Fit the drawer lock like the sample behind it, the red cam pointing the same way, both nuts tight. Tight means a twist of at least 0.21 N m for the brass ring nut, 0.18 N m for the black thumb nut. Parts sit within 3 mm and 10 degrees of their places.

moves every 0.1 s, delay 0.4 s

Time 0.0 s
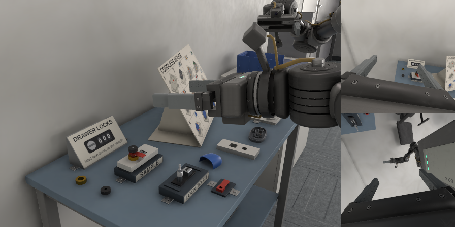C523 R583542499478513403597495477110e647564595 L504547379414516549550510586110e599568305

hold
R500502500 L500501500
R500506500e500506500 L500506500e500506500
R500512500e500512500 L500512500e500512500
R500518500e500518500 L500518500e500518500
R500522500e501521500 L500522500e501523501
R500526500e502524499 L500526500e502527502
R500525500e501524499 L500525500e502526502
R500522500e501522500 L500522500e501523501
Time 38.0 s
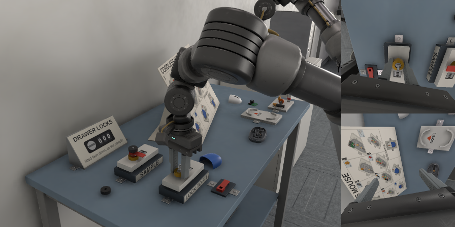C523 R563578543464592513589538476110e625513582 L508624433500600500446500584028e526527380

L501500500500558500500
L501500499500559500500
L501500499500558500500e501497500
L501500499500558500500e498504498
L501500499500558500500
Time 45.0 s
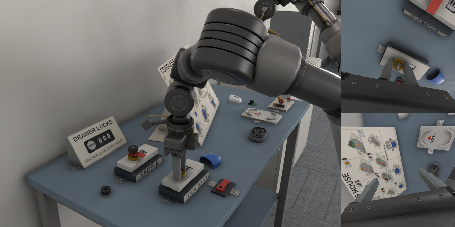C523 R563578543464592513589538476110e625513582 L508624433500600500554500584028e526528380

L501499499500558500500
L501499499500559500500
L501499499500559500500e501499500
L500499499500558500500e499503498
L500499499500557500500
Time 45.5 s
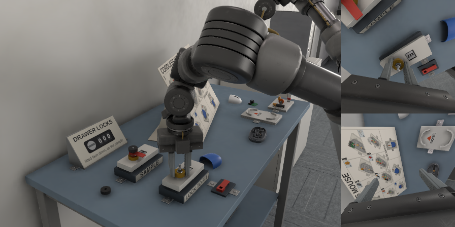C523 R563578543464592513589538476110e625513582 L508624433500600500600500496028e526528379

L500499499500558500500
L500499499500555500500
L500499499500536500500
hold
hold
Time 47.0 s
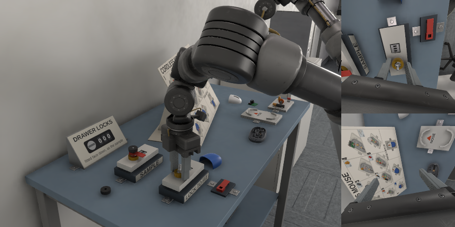C523 R563578543464592513589538476110e625513582 L508624433500600500564500423038e526528380

L501500500500442500500
L500500500500442500500
L500500500500442500500e498506498
L500500500500443500500
L500500500500442500500e501497500
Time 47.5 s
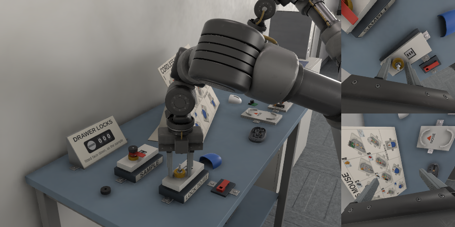C523 R563578543464592513589538476110e625513582 L508624433500600500596500527038e524533377

L500500500500442500500
L501499500500441500500e500500500
L501500500500441500500
L500500500500442500500e501496501
L500500500500442500500
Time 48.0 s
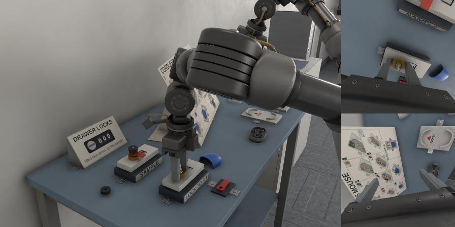C523 R563578543464592513589538476110e625513582 L508624433500600500525500597038e524534377

L500499500500442500500
L500500500500442500500e501498501
L500500500500441500500
L500500500500442500500e500500501
L500500500500441500500e499502499
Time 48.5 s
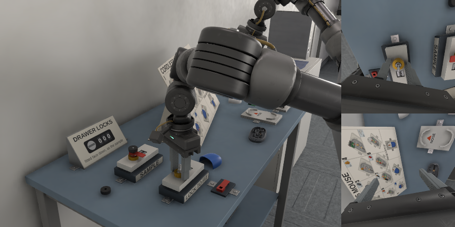C523 R563578543464592513589538476110e625513582 L508624433500600500436500577038e523534377

L500500500500442500500e501496501
L500500500500446500500
L500499500500465500500
L500500500500486500500
hold
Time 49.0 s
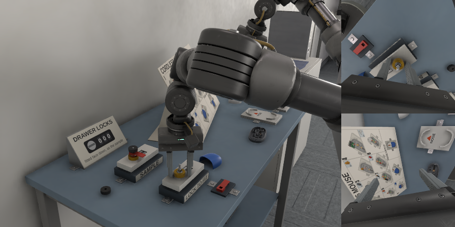C523 R563578543464592513589538476110e625513582 L508624433500600500401500483038e523535377

hold
L501499500500506500461
L501499500500515500500e502495501
L500500500500532500500
L500500500500548500500
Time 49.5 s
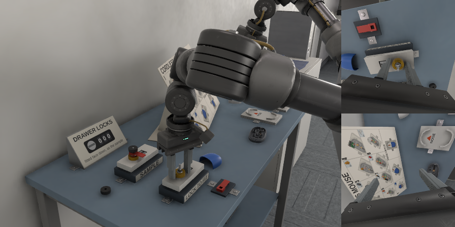C523 R563578543464592513589538476110e625513582 L508624433500600500417500445038e523535377

L500500500500557500500e503492502
L501500500500558500500
L501500500500558500500
L501500500500558500500e503492504
L501500500500558500500
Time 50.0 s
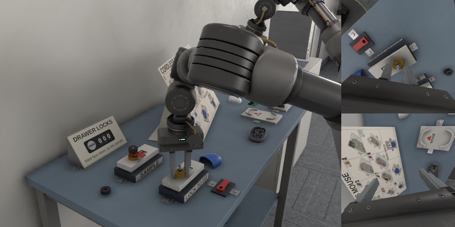C523 R563578543464592513589538476110e625513582 L508624433500600500400500495026e524533377

L501500500500558500500
L501500500499559500500
L501500500499559500500e500499502
L501500500500558500500
L501500500500558500500e500501500
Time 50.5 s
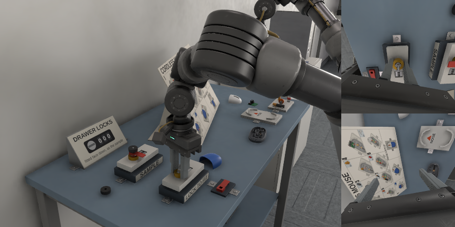C523 R563578543464592513589538476110e625513582 L508624433500600500453500588026e526528379

L501500500500558500500
L501499499500558500500
L501499499500558500500e499502499
L501499499500558500500
L501499499500558500500
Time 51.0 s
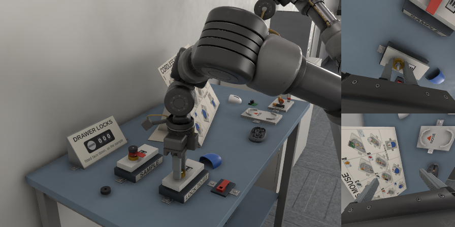C523 R563578543464592513589538476110e625513582 L508624433500600500554500584026e526528379

L501499499500558500500e501498501
L501499499500558500500e498504498
L501499499500558500500
L500499499500558500500
L500499499500557500500e500502499
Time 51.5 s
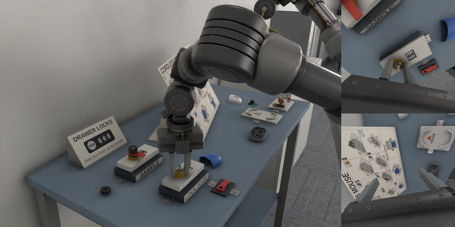C523 R563578543464592513589538476110e625513582 L508624433500600500600500506026e526527380

L500499499500558501500
L500499499500555500500
L500499499500536500500
hold
hold
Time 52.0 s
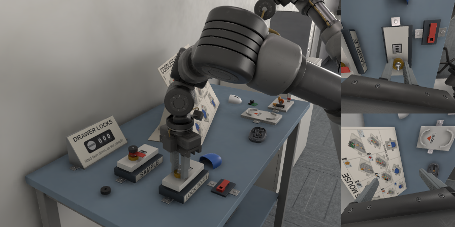C523 R563578543464592513589538476110e625514582 L508624433500600500547500411026e526528379

hold
L500499499500494500512
L500499499500486500500
L500499499500468500500
L500500500500451500500
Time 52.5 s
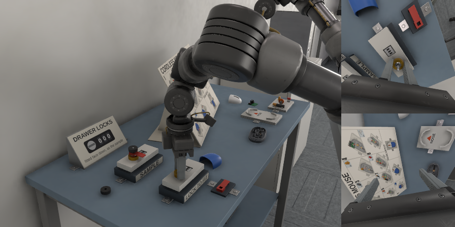C523 R563578543464592513589538476110e625513582 L508624433500600500516500401026e526527380

L500500500500443500500
L500500500500442500500
L500500501500442500500e498505498
L500500500500442500500
L500500500500441500500
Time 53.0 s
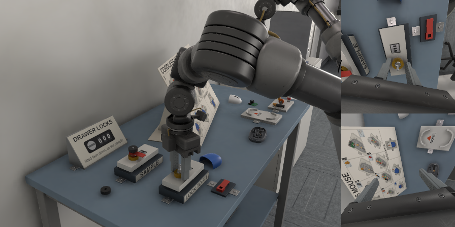C523 R563578543464592513589538476110e625513582 L508624433500600500571500430038e525530378

L500500500500441500500
L500500500500443500500
L501500500500442500500e499503500
L500500500499442500500e501495503
L500500500499442500500
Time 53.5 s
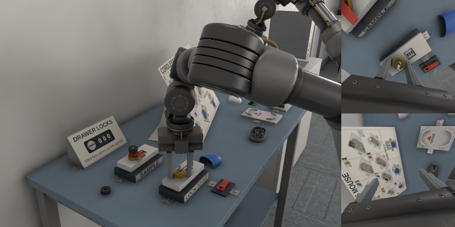C523 R563578543464592513589538476110e625513582 L508624433500600500596500527038e524534377

L500499500500442500500e499502499
L500500500500442500500e501497500
L500500500500442500500e502495501
L501500500500442500500
L501500500500442500500e499504498
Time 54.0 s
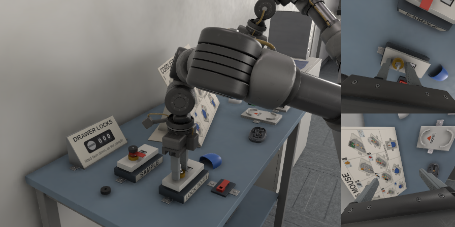C523 R563578543464592513589538476110e625513582 L508624433500600500524500597038e523535377

L500500500500442500500e501497501
L500499500500442500500
L500499500500442500500
L500500500500442500500e500500500
L500500500500442500500e502494502
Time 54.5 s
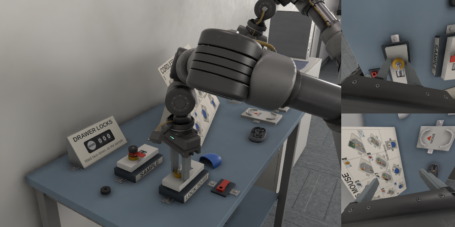C523 R563578543464592513589538476110e625513582 L508624433500600500436500577038e523535377

L500500500500442500500
L500500500500445500500
L500500499500464500500
hold
hold
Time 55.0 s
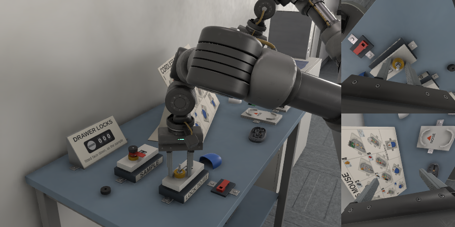C523 R563578543464592513589538476110e625513582 L508624433500600500403500474038e523534377

hold
L500500500500506500461
L500500500500514500500e501496502
L500500500500531500500
L501500500500546500500
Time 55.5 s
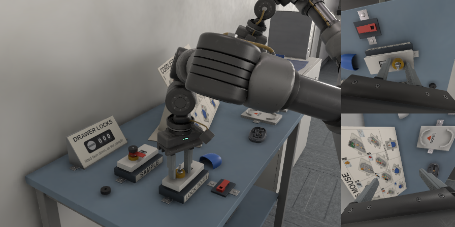C523 R563578543464592513589538476110e625513582 L508624433500600500417500445038e523536376

L500500500500555500500e503492503
L500500500500557500500
L501500500500556500500
L501500500500556500500e503491504
L501500500500556500500
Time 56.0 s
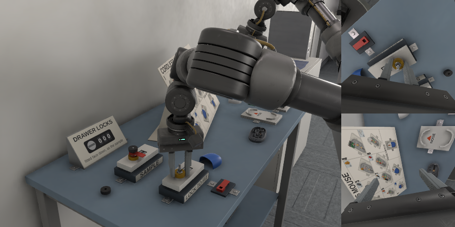C523 R563578543464592513589538476110e625513582 L508624433500600500400500493028e523535377

L501500500500557500500
L501500500500557500500
L501500500500556500500e504491505
L501500500500556500500e501498502
L501499500500556500500
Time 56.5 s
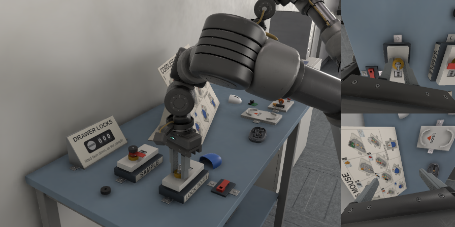C523 R563578543464592513589538476110e625513582 L508624433500600500450500586028e525530378

L501499500500556500500
L501499500500557500500e500500500
L501499499500557500500
L501499499500556500500
L501499500500556500500e501498500
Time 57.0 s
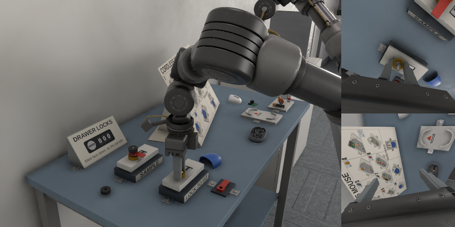C523 R563578543464592513589538476110e625513582 L508624433500600500546500589028e526528380

L500499500500556500500e498504498
L500499501500557500500
L501500500500554500500
L501500500500535500500
L501500500500514500500
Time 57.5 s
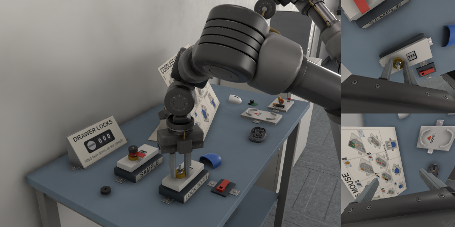C523 R563578543464592513589538476110e625513582 L508624433500600500600500509029e526528379

hold
hold
L501500500500516500500e498506497
L501500500500530500500
L501500500500525499500
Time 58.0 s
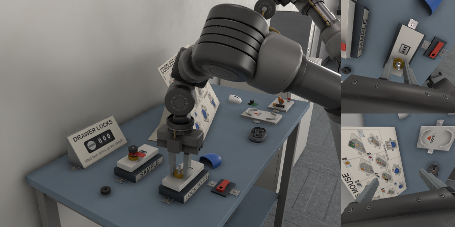C523 R563578543464592513589538476110e625513582 L508624433500600500591500458027e526527380

hold
L501500500500504500500
hold
hold
L500500499500502500516
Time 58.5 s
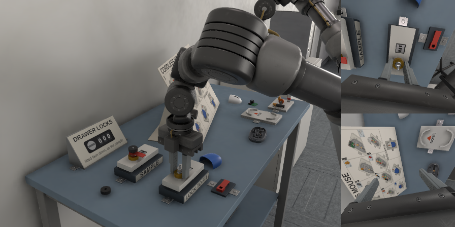C523 R563578543464592513589538476110e625513582 L508624433500600500576500435028e526528379

L500499499
hold
hold
L500499500
hold
L500498501
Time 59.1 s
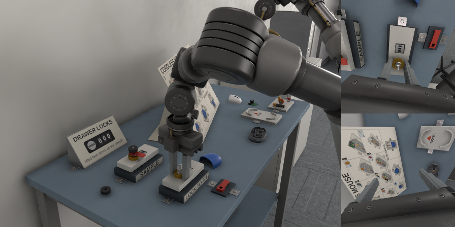C523 R563578543464592513589538476110e625513582 L508624433500600500575500434038e526528379

L500492500
L501484500500499500500
L502474500500494500500
L504469499499487501500
L507474499498474502500
L511486498497463503500
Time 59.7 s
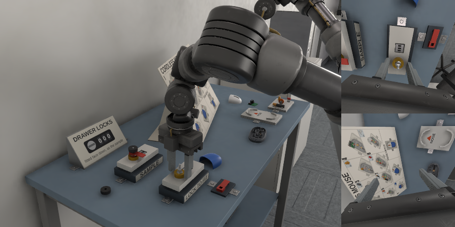C523 R563578543464592513589538476110e625513582 L508622433500600500575500434044e527526379

L513494498497455505500
L514496498497450506500e502495507
L515497498498449507500e506487511
L515498498499449508500e507486513
L515498498499449509500e505491512
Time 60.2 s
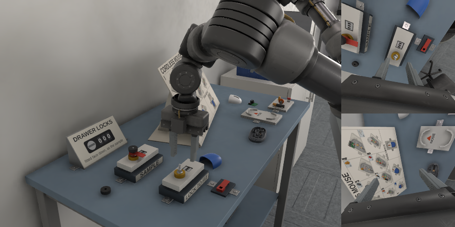C523 R563578543464592513589538476110e625513582 L511611432498600497593501463044e530521378

L515499498500448509500e506491513
L514499498501449510500e508487515
L514500498501449511500e506490515
L515501498502449512500e503496515
L515502498502449513500e504496516
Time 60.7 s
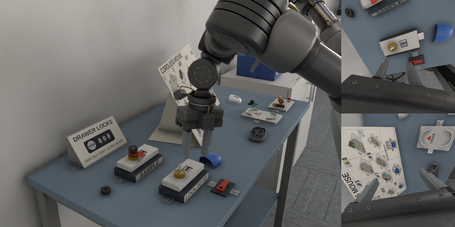C523 R563578543464592513589538476110e625513582 L519609431490599487580516557044e533515385

L514506498503450513500e508491521
L515511498503450514500e506494524
L515516498503451515500e499504525
L515523498504452516500e494514527
L512531498504458515500e491520528
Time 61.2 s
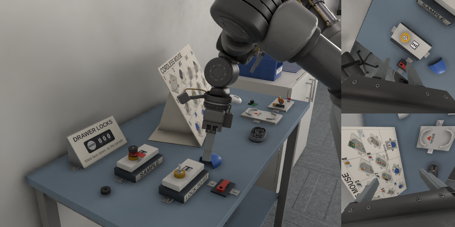C523 R563578543464592513589538476110e625513582 L527610430484596479499521598044e536511393

L509534498503467512500
L506527499502481507500
L503517500501492503500
L501509500500497501500
L500505500
